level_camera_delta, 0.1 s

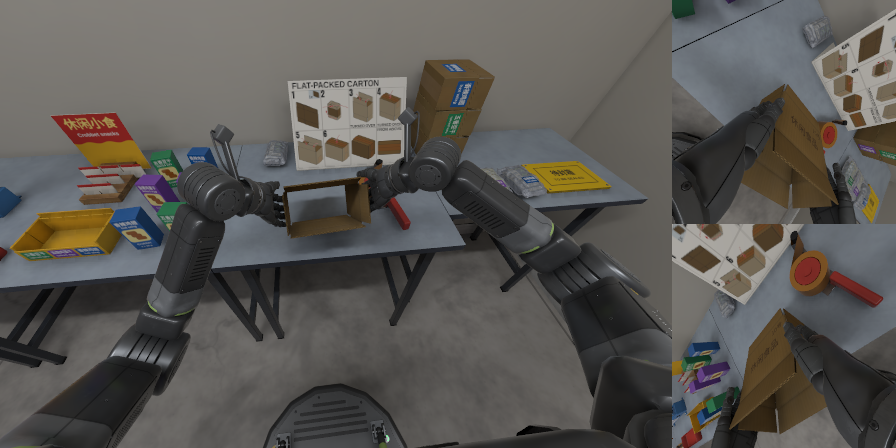R 9 372 431, -95 32 5, 28 74 61, 30, tips 55 104 74, 27 143 97, 4 154 101, -17 145 97, -40 121 88. L -67 372 415, 86 30 41, 48 -75 -46, 30, tips 56 -104 74, 27 -144 97, 5 -154 101, -17 -146 97, -39 -123 85. Base. Head -6 46. Camera 1372, 0 75 66, 100 0 0

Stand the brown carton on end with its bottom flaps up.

R506487506482492497498t500500500i501499502m499497503r500500500l500503495 L510487503483494495498t500500500i500500499m500504504r500501501l500500500
